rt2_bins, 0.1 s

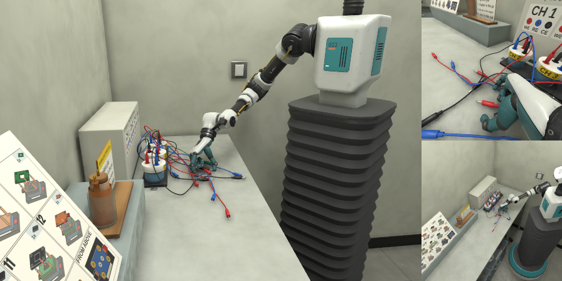R 355 -347 10, 12 48 -87, 97 -23 0, 43, tips 16 7 119, 15 87 120, 6 43 74, -10 40 66, -22 39 60. Base. Camera 1129 409 512, -69 -65 -33, -68 73 0

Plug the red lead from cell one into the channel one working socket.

0 126 130 128 128 128 128 140 128 129 127 128 127 127 128 128 128 128 128 128 128 128 128 128 128 128
